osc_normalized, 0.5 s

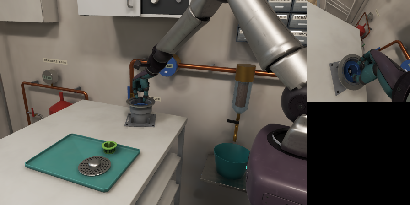R 649 -244 111, 0 0 -100, 95 -31 0, 22, tips 15 20 124, 15 72 125, 6 43 74, -10 40 65, -21 39 60. Camera 127 579 452, 45 -82 -35, -87 -49 2

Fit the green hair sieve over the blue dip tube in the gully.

[-0.104, 0.591, 0.128, -0.154, -0.037, 0.440, 0.88, 0.001, 0.033, 0.001, 0.001, -0.029, 0.001, 0.000, 0.000, 0.000, 0.000, 0.000, 0.000, 0.000, 0.000, 0.000]
